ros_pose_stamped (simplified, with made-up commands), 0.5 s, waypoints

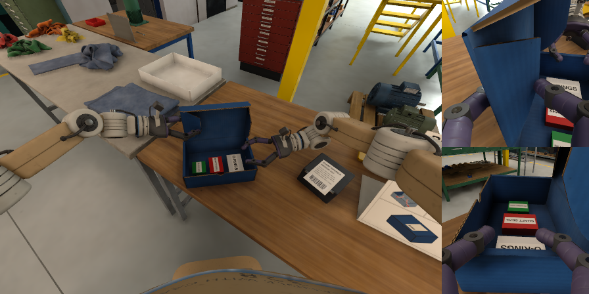R 456 -139 80, -2 97 -24, 100 2 0, 44, tips 0 -30 146, 0 30 147. L 542 37 149, 26 -91 -34, -96 -27 0, 24, tips 0 28 146, 0 -13 147. Base. Head -6 50. Camera 93 -7 566, 64 -7 -77, -11 -99 0
right_pose: {position: {x: 0.4556, y: -0.1387, z: 0.0804}, orientation: {x: -0.551, y: -0.563, z: -0.432, w: 0.440}}
right_gripper: {position: 0.0436}
right_thumb: {thumb_x: 0.0000, thumb_y: -0.0303, thumb_z: 0.1457}
right_index: {index_x: 0.0000, index_y: 0.0299, index_z: 0.1465}
left_pose: {position: {x: 0.5420, y: 0.0367, z: 0.1487}, orientation: {x: 0.651, y: -0.495, z: 0.460, w: 0.347}}
left_gripper: {position: 0.0240}
left_thumb: {thumb_x: 0.0000, thumb_y: 0.0279, thumb_z: 0.1459}
left_index: {index_x: 0.0000, index_y: -0.0127, index_z: 0.1469}
base: {forward: 0.0000, left: 0.0000, turn_left: 0.000}
head: {pan: -0.106, tilt: 0.873}

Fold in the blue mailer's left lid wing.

right_pose: {position: {x: 0.4532, y: -0.1392, z: 0.0681}, orientation: {x: -0.553, y: -0.562, z: -0.431, w: 0.439}}
right_gripper: {position: 0.0433}
right_thumb: {thumb_x: 0.0000, thumb_y: -0.0280, thumb_z: 0.1453}
right_index: {index_x: 0.0000, index_y: 0.0320, index_z: 0.1477}
left_pose: {position: {x: 0.5453, y: 0.0374, z: 0.1484}, orientation: {x: 0.651, y: -0.494, z: 0.460, w: 0.347}}
left_gripper: {position: 0.0000}
left_thumb: {thumb_x: 0.0000, thumb_y: -0.0055, thumb_z: 0.1308}
left_index: {index_x: 0.0000, index_y: 0.0300, index_z: 0.1169}
base: {forward: 0.0001, left: 0.0000, turn_left: 0.000}
